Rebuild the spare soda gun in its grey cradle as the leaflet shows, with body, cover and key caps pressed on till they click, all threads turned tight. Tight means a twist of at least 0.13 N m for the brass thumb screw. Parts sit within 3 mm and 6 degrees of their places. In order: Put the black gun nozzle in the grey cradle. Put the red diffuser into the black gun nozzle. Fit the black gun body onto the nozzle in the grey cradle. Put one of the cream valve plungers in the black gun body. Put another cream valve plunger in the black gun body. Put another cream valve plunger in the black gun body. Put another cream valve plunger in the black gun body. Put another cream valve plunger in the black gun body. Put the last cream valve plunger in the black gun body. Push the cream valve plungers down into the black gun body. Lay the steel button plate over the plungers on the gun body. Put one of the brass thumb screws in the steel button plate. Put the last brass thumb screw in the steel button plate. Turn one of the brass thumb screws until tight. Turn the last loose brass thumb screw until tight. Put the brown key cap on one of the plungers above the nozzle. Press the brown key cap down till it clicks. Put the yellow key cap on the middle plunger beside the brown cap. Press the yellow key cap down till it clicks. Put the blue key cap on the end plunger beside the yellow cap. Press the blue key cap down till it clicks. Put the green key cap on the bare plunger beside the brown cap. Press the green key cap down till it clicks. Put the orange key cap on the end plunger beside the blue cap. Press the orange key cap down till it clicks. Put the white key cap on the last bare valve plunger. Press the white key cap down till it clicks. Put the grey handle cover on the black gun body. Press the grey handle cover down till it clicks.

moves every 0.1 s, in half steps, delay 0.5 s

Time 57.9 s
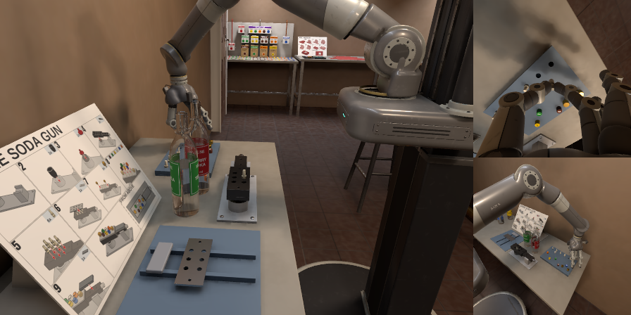C523 R450590536506600505574492567001t500488675i530596676m500512677r470595676e510467479

R572482427
R572480427500500500500
R571480424
R570478422
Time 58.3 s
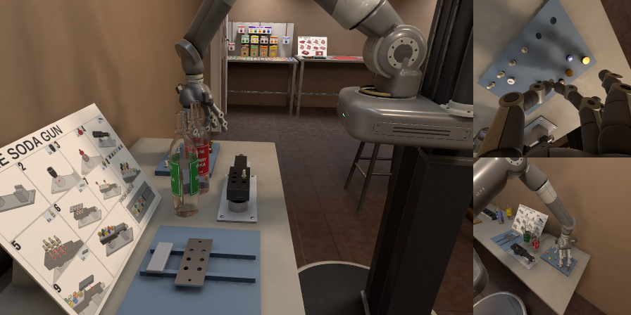C523 R465586519505600506574492567001t500488675i530595676m500512677r470594676e518451468

R567478423
R562478420
R555478414e564466470
R541478406
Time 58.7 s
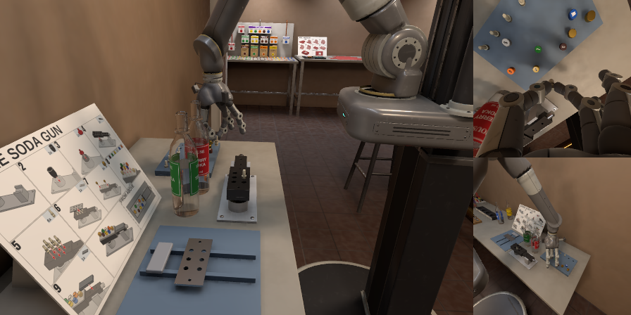C523 R481582502504600506574493567001t500488675i530595676m500512677r470594676e529438458

R525482401
R506490398
R492498396
R482506401500500500500
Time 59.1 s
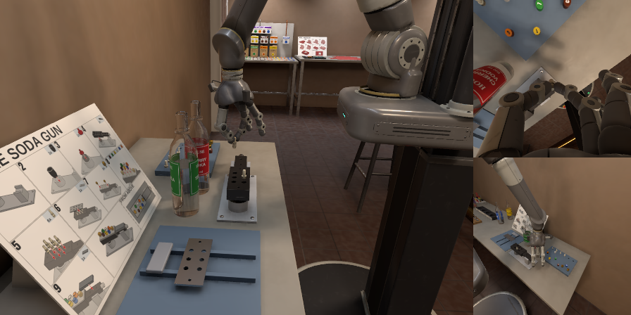C523 R498577482504600506574493567001t500488675i530595676m500512677r470594676e543429450

R480510409
R479512426
R484514446
R490512468
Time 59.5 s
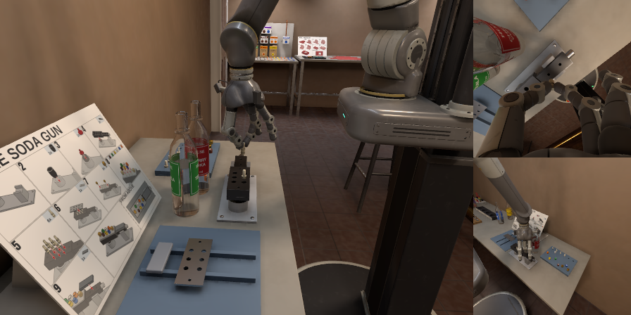C523 R502574460505600506574492567001t500488675i530595676m500512677r470594676e554424442

R494508484
R497504495
hold
hold
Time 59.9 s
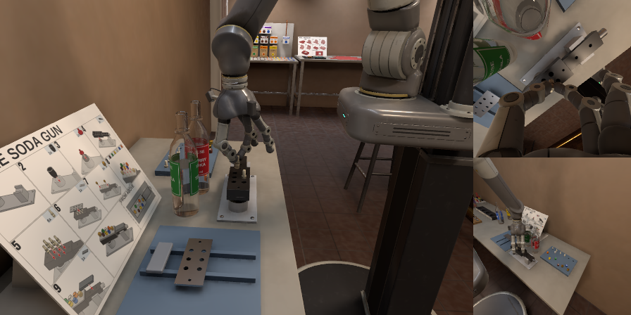C523 R498576441505600507574492567001t500488675i530595676m500512677r470594676e553427433

hold
hold
hold
hold
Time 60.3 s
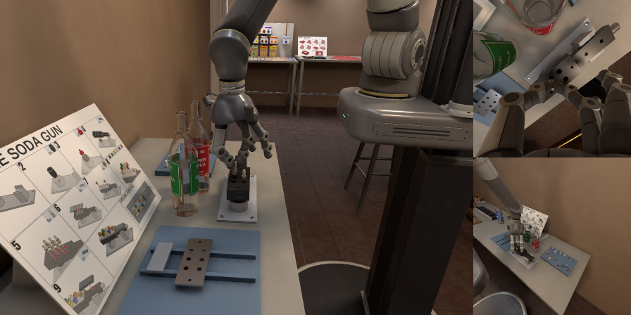C523 R497578438505600506574492567001t500488675i530595676m500512677r470594676e551429430

R498504499499500498500
R496508501
R498510501499500498500
R500508500
R500510500
R500512500
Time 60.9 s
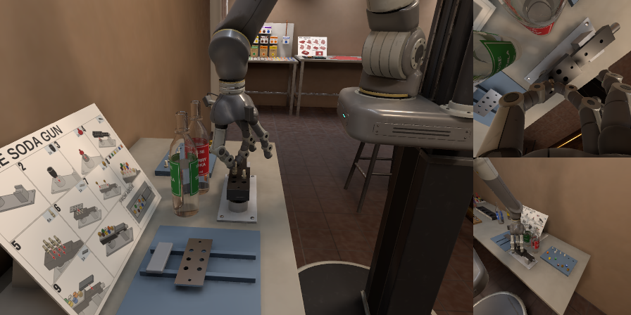C523 R497578438505600506574492567001t500488675i530595676m500512677r470594676e551429430

R500514500
R500514500
R500516500
R500518500
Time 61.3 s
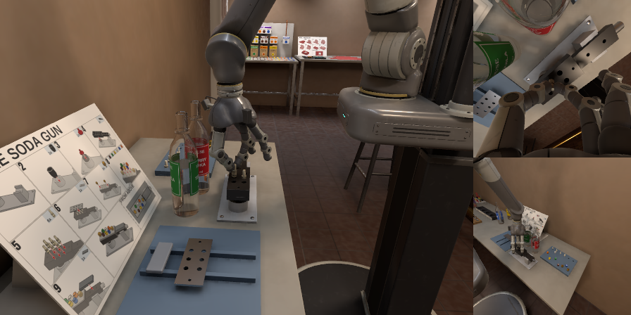C523 R497580438506600505574492567001t500488675i530595676m500512677r470594676e549430430

R500518500
R501514502
R502510501
R502508501
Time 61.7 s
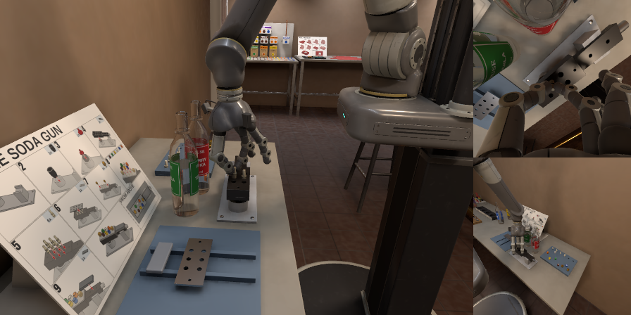C523 R496582438506600505574492567001t500488675i530595676m500512677r470594676e547431429

hold
hold
R502504501t500507497m500488495
R502502501t500501500m500499500
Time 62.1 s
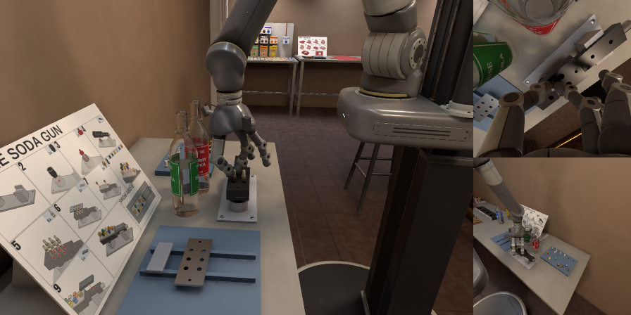C523 R496584438506600505574492567001t500488674i530595676m500512677r470594676e545432429

R500500500t500499500m500501500
R500496500t500497500m500502500
R500488500t500496500m500503500
R502482501t500492500i500509496m500506500r500509496
R501480502t500492500i500519490m500506500r500519490
R499478502t500494501i500520488m500504501r500520489
R504470507i500516489r500517488
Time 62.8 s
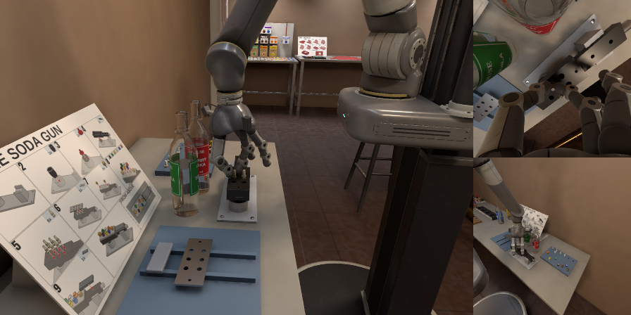C523 R496584438506600505574492567004t500487675i530595676m500514677r470594676e546432429

R509462519t500498501i500512491r500512491
R518454547i500509493r500509493
R524454571500498500500
R521462589i500502498r500502498
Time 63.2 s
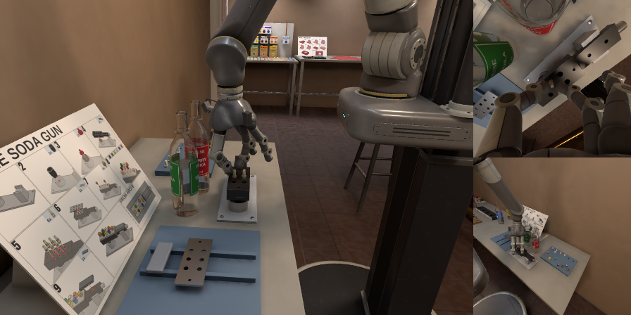C523 R497581438506600505574492567016t500480675i530604672m500520677r470603672e548430430

R512476597501498498500
R499490599502498499500i500501499r500501499
R487502600502498501500i500503497
R471512598500496500500
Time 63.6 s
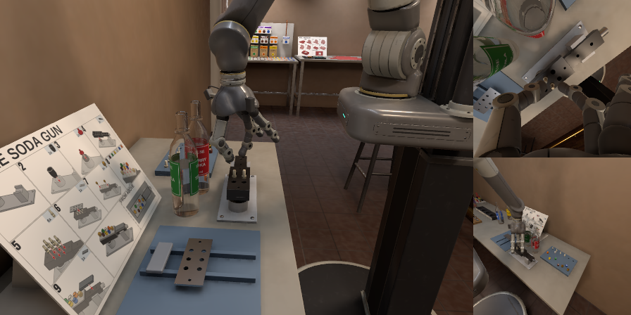C523 R499572443506600505574492567021t500477676i530622659m500521678r470622659e555425435

R456520591i500503497
R442526581502498499500
R434530573502496501500
R428534565
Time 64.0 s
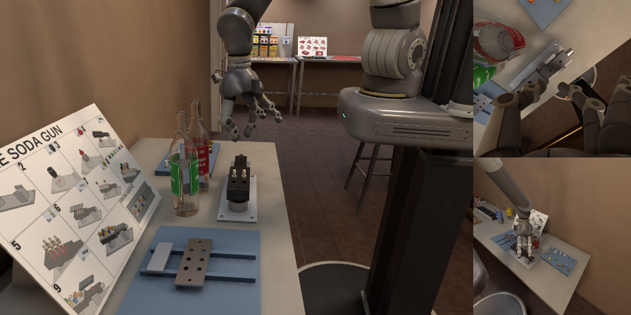C523 R502566461506600505573492568021t500477676i530622659m500521678r470624658e559422444

R423536560501498502500
R417536552501496502500
R413536542
R411538537501498502500
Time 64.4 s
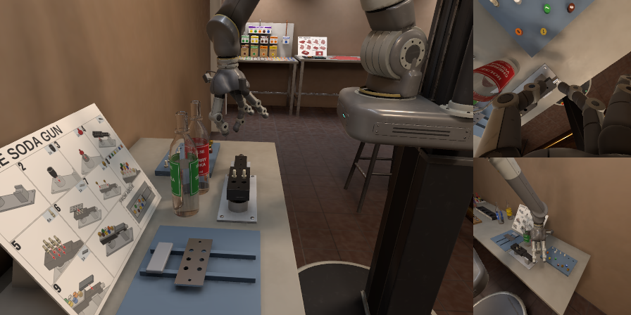C523 R494570482506600505571492570021t500477676i530622659m500521678r470624657e545428449

R408540532
R411538527499498502500
R417536521
R432530514e465554521
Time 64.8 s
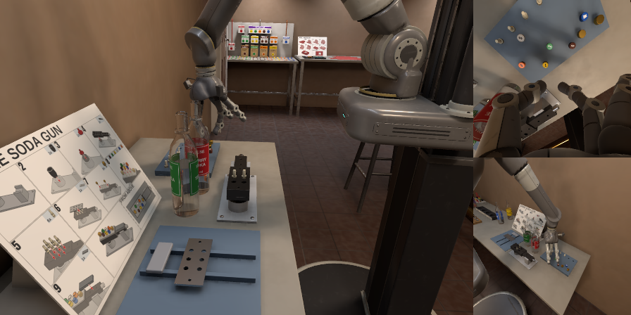C523 R475578498506600505569492572021t500477676i530622659m500521678r470624657e528440455

R448524508e477542516
R468516503e485526508
R484512500
hold
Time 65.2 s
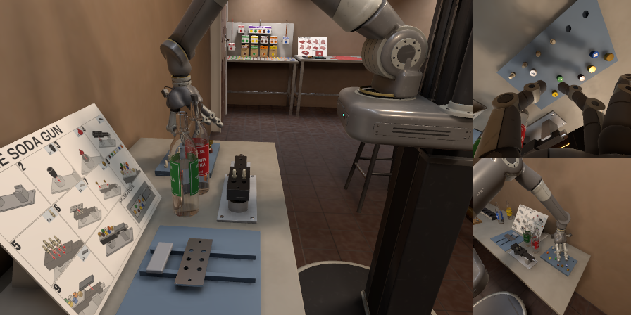C523 R458586505507600506568491573021t500477676i530622659m500521678r470624657e514455460

hold
hold
hold
hold
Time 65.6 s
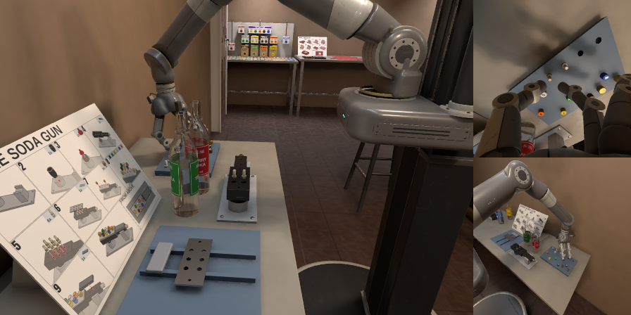C523 R444593509506600505568492573021t500477676i530622659m500521678r470624657e508466464

hold
hold
R499510502t500505500i500502498m500495500
R499522502
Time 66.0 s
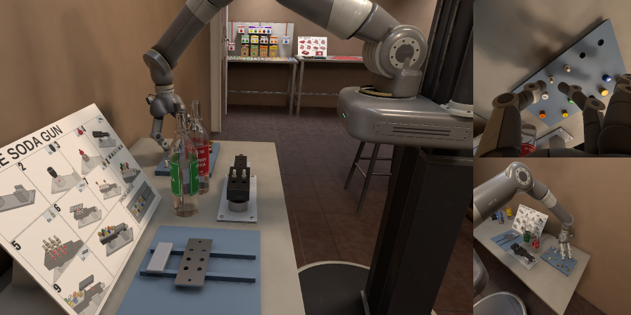C523 R443593508506600505568492573021t500477676i530622659m500521678r470624657e508466464

R499524502t500505500m500495500
R500520500t500505500i500503497m500495500
R502514501t500505500m500495500
R500508500t500505500m500495500
R500504500t500505500m500494500
R500502500t500503498m500494497
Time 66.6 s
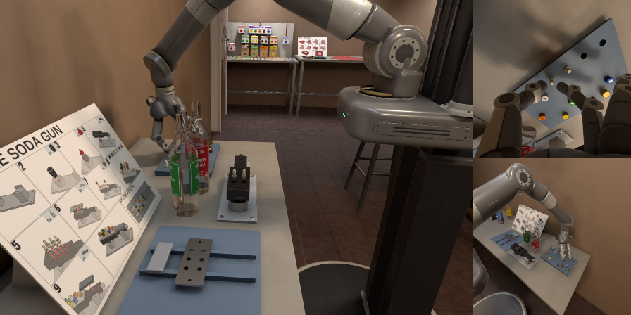C523 R443596509506600505568492573015t500480676i530621660m500518678r470624657e507468464

Rt500509495i500501499m500484492r500495505
Rt500515493i500497503m500476487r500493506
Rt500516492i500493505m500475487r500493506
R500500500t500516493i500492506r500492506
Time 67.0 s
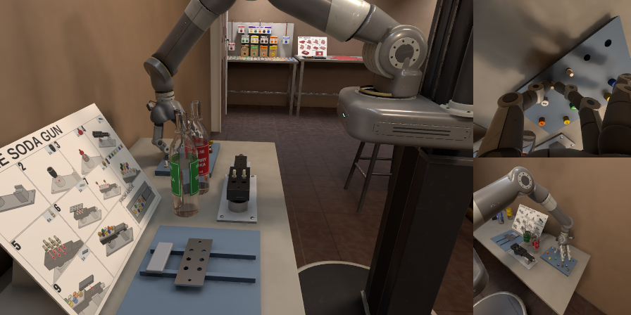C523 R443599509506600505568492573005t500485676i530621661m500514679r470624657e506470465

Rt500513495i500492506m500480491r500492506
R500494500t500507497i500492505m500488495r500492506
R500488500t500506498i500493504m500489496r500492505
R500484500i500496502r500492505
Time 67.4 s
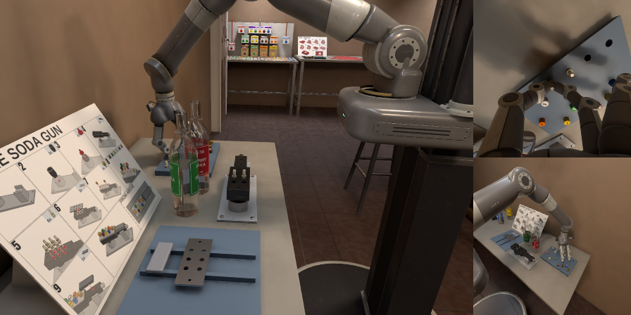C523 R443599509506600506568492573002t500486675i530619662m500511678r470621661e506470465

R500482500i500495503
R502478501i500494503r500494503
R504474499
R515474498
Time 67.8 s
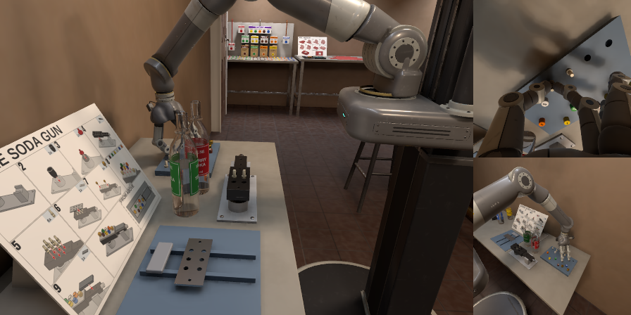C523 R443599509506600506568492573001t500487675i530609669m500511678r470612668e506470465

R532476497t500507497i500496502r500496502
R557472491
R577466486
R586464481t500508497m500488495r500497501
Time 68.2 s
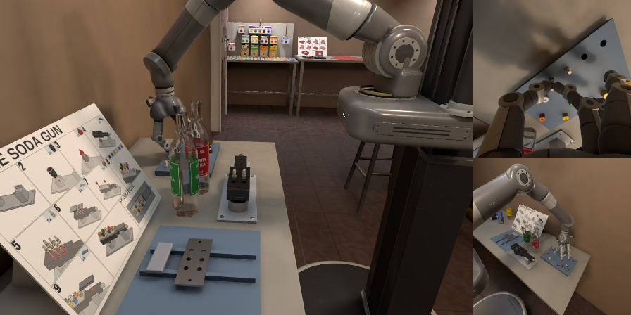C523 R442596509505600506568492573002t500486676i530603673m500511678r470604672e507467464

R590466473501502498500t500510496i500499500m500485493
R590466467501504498500t500511495m500482492
R587466462t500513494i500499500m500480490r500499500
R585466455501502498500t500514493m500478489
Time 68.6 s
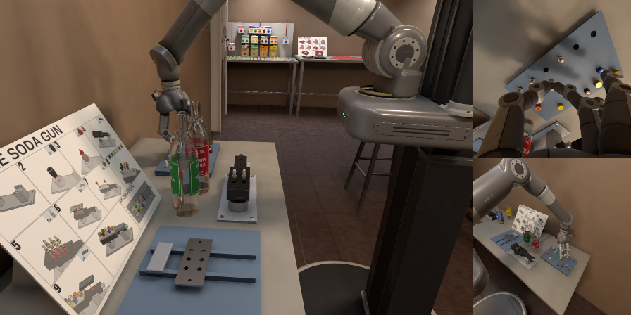C523 R450589508505600506568492573002t500486676i530597676m500511678r470598675e512459462

R580466450501504498500t500516493m500476488
R575466440t500515493
R569468432501502498500
R560470425501504498500
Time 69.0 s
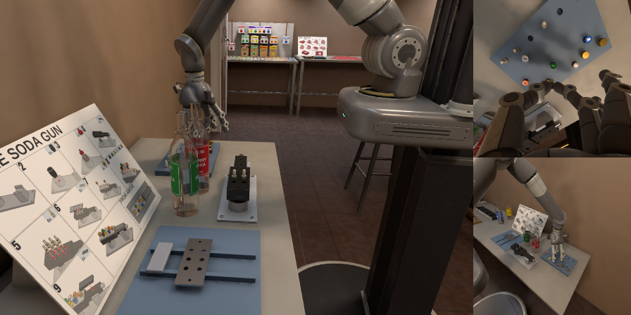C523 R467582503505600506568492573002t500486675i530595676m500511678r470595676e524443458

R552474419
R543478412501502498500
R533482405
R521488402498502499500
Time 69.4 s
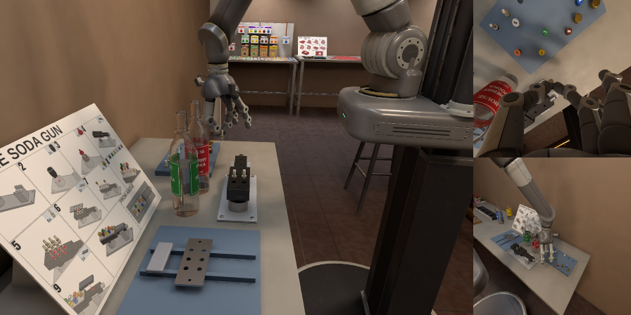C523 R488574491504600506570493571001t500487675i530595676m500511677r470594676e540431451

R511494399498504499500
R505504400
R498514402501502498500e496510470
R494526409e483516464
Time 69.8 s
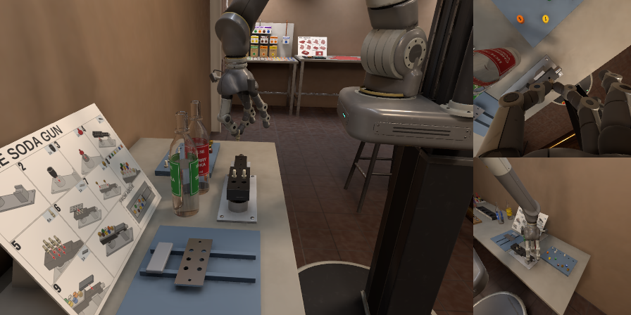C523 R500568473504600507572492569001t500487675i530595676m500511677r470594676e556423445

R493534421e476520458
R497538443498500501500e475520464
R503538466
R504528487
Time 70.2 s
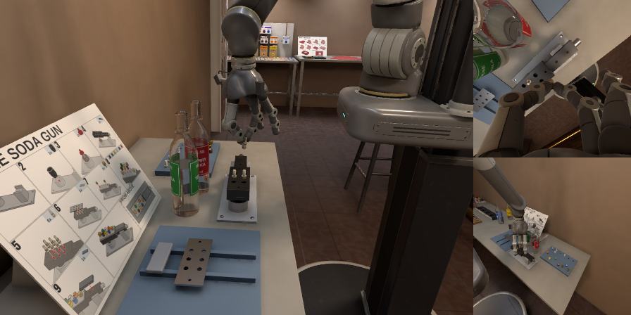C523 R503567451505600506573492568001t500487675i530595676m500511677r470594676e562421440

R501516496
Rt500513495i500499500m500479490
Rt500508497m500486494r500499501
R502500501t500506498m500489496
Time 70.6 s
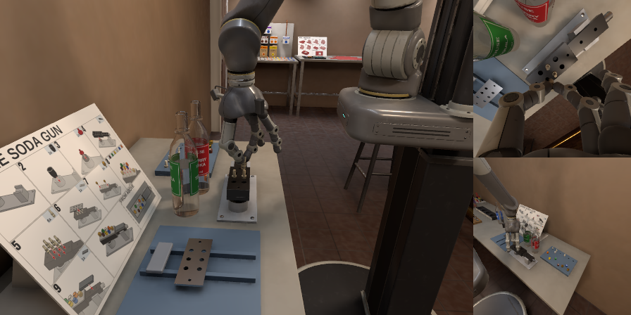C523 R503574433505600507573491567001t500487675i530595676m500511677r470594676e558425431

hold
R500500500m500489495
Rr500501499
hold
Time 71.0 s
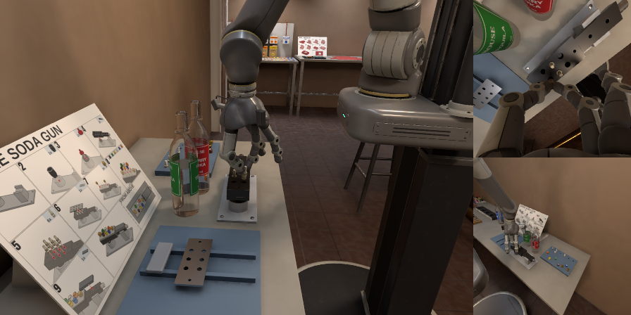C523 R503578431505600506574492567001t500487675i530594676m500511677r470594676e555427428

hold
R498500501495500495500
R495500503491500489500
R495504503490500491500
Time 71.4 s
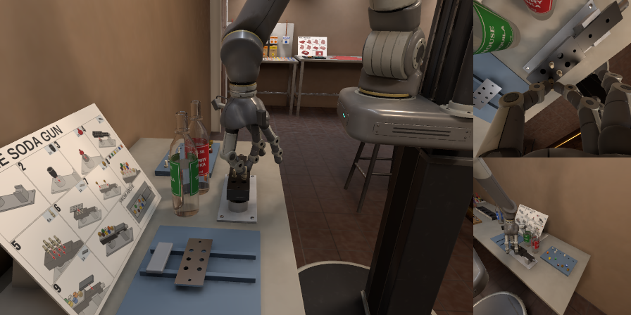C523 R503578431505600506573492567002t500486676i530594676m500512678r470594677e555427429

R499510502493500494500
R500510500
R500510500
R500510500
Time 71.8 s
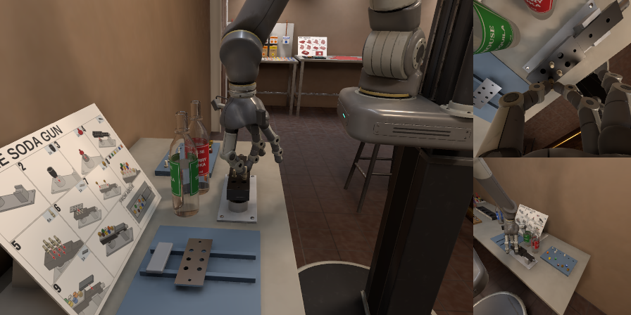C523 R503578431505600506573492568002t500486676i530594676m500511678r470594676e554427429

R500510500
R500512500t500507497i500501500m500488495
R500514500t500509496m500485494
R502514501t500511495m500483492
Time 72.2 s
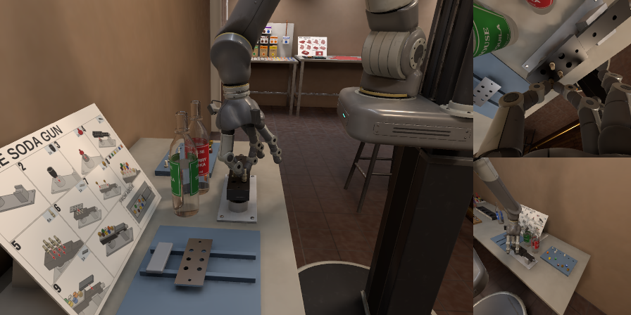C523 R503579431511599500573492568002t500486676i530594676m500511678r470595676e550429431

R502516501t500511495m500481491
R500514500t500512494m500479490
R500512500t500514494m500477489
Rt500513494
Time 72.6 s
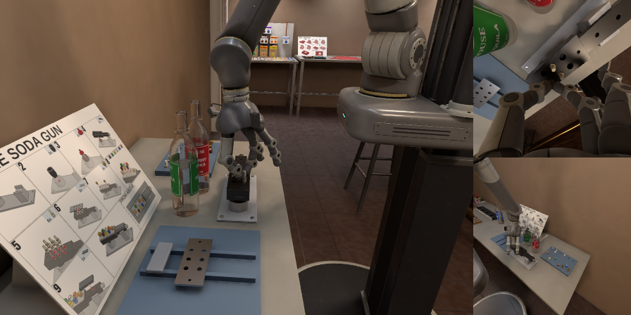C523 R502582431511599500573492568001t500487675i530594676m500511677r470595676e548430430

hold
R501508498
hold
Rt500510496m500483492
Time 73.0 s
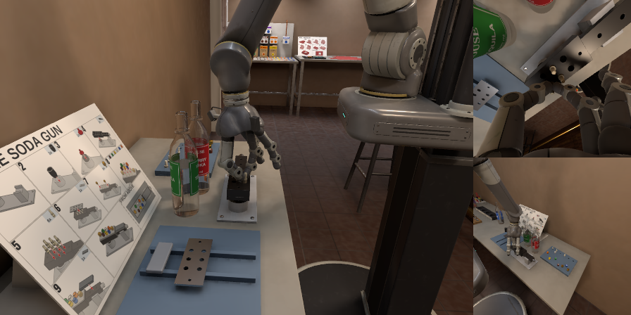C523 R502584432511599500573492568000t500488674i530595676m500510676r470595676e547431430

R501504498t500502499m500495498
R501500498t500498501m500502501
R501498498t500496500m500503500
R502496499t500495500m500504500
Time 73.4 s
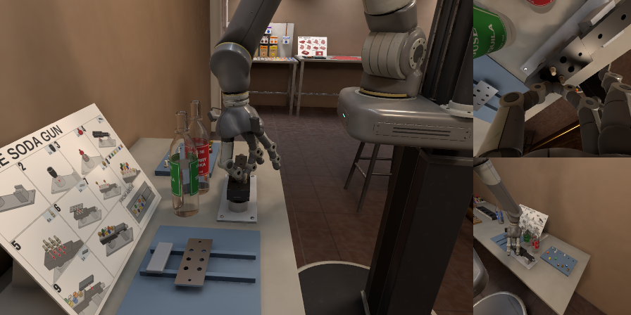C523 R502584432511599500573492568000t500489674i530595676m500509676r470595676e546431430

R502488499t500494500m500505500
R500482500t500492501i500514492m500510501r500514493
R500480500t500492502i500517491r500517491
R499478502i500517490r500517490
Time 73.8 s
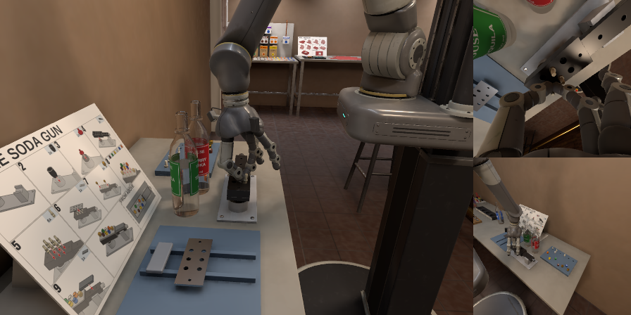C523 R502584432511599500573492568000t500490674i530595676m500509676r470595676e546431430

R499472510t500496501i500515490m500502501r500516489
R499466525500496500500i500513490r500513490
R499464556500490500500i500510492r500510492
R498466582502482501500t500499500
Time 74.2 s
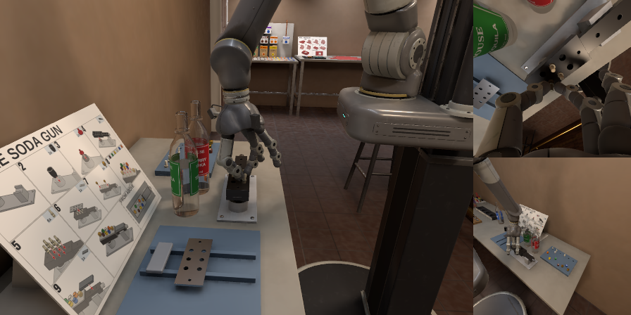C523 R503582431511599500573492568006t500484674i530595676m500514676r470595676e548430431

R491476593502474501500
R487484590502468501500
R485490585502466501500i500501499
R481494582502464501500
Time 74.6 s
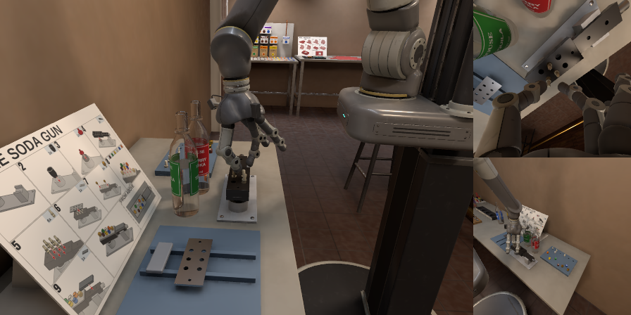C523 R502575434511599500572492569020t500477676i530619662m500521678r470619662e553427434

R475498580501464502500
R470502579501466502500
R468504576501466502500
R463506575501464502500
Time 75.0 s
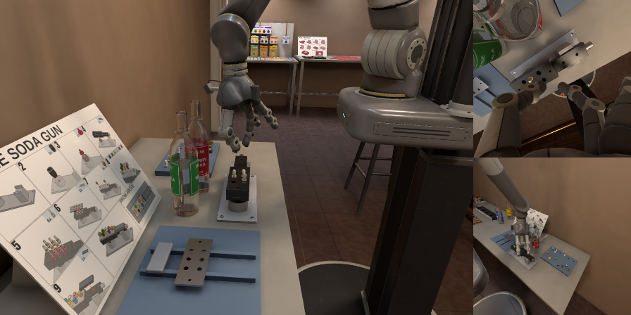C523 R501570453510599503558492581021t500477676i530624658m500521678r470624657e555424442

R459510572501464502500
R456514569501464502500
R452516568501466502500
R451518565501466502500
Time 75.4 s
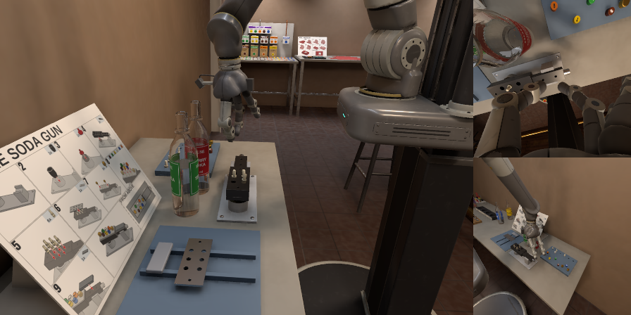C523 R496569469508600505536492593021t500477676i530625657m500521678r470624657e551425449

R448522560501464504500
R445524557499464504500
R441526554499466504500
R438528551501466504500
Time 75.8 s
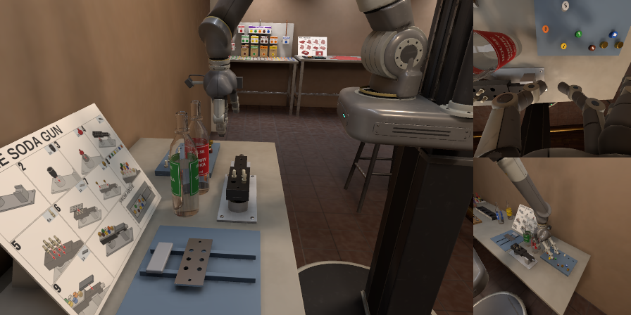C523 R486571488505600507506492600021t500477676i530625657m500521678r470624657e543429456

R435532548501466504500
R429536545499466504500
R426540544499474502500
R425542537499482502500
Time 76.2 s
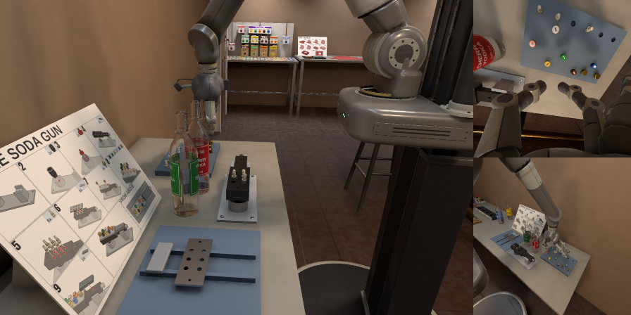C523 R476575500501600508482492598021t500477676i530625657m500521678r470624657e534435465

R437538526501490502500
R453530518
R471520506
R485512502499500502500
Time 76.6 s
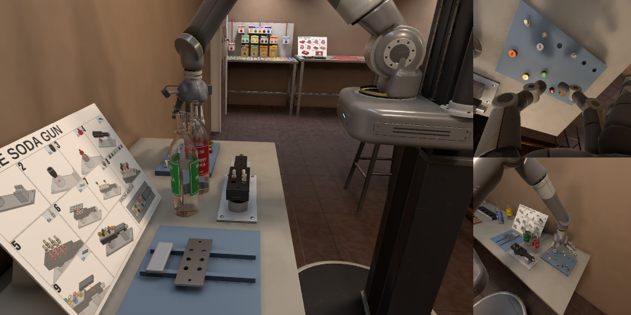C523 R459583513497600507453492588021t500477676i530625657m500521678r470624657e524446475

R494506500
hold
hold
hold
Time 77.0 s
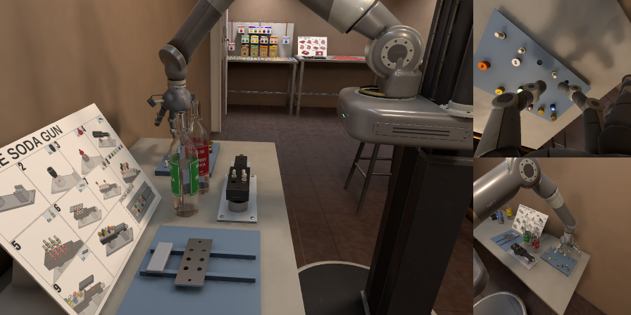C523 R447591519497600507446493584021t500477676i530625657m500521678r470624657e515459481

hold
hold
hold
R500510500t500504500m500495500
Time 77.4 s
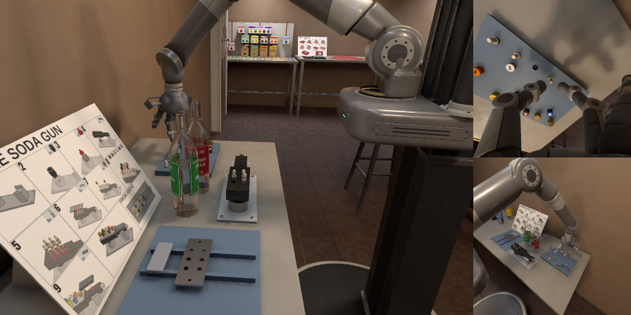C523 R443593520496600506446492584021t500477676i530625657m500521678r470624657e514461482

R501520498
R501524498t500504500m500495500
R500520500t500504500m500495500
R500514500t500504500m500495500
R500510500t500504500m500495500
Rt500504500m500495500
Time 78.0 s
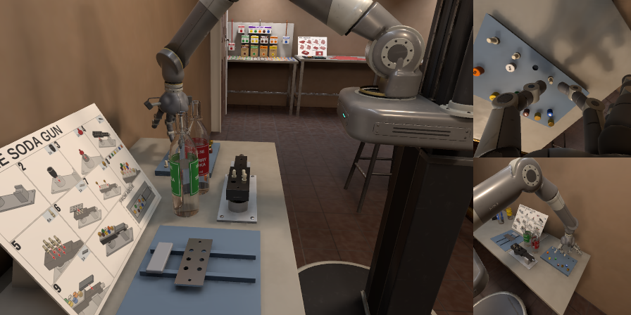C523 R443594520496600507446492584020t500477676i530625657m500520678r470624657e514461482

R502502501t500499500m500499499
Rt500505498i500497502m500490496r500498502
Rt500511495i500493506m500481491r500493506
Rt500516492i500492506m500475487
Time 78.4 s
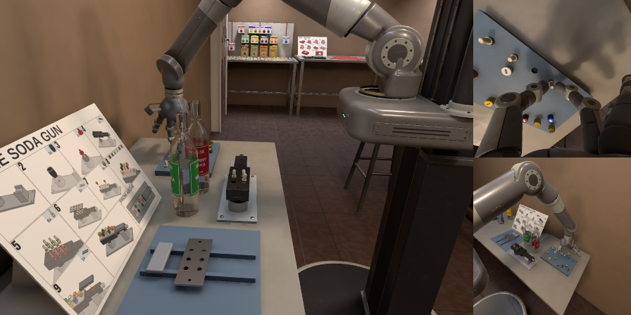C523 R443599519496600507446492584008t500482676i530625657m500514678r470624657e512464482

Rt500516493i500492506r500492506
Ri500492506r500492506
R500494500i500492505r500492506
R500488500i500492505r500492505
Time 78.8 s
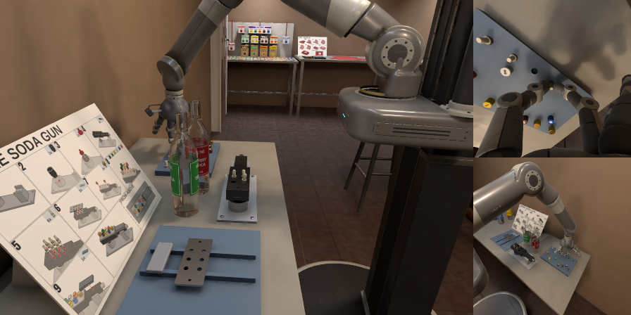C523 R444599519496600507446492584004t500483676i530624657m500511678r470624657e512464482

R500484500i500492505r500492505
R500480500i500493504r500492505
R500476500i500493504r500492505
R502474499i500493504r500494503
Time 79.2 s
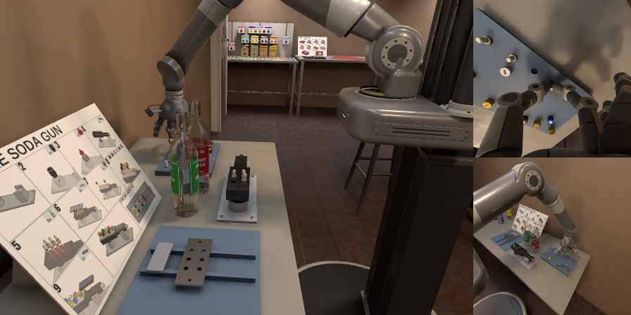C523 R444599519496600507446492584001t500485675i530614665m500510677r470615665e512464482

R516478494500498500500
R536482489500492500500i500494503
R563484482500478500500r500497501
R584484480500462500500
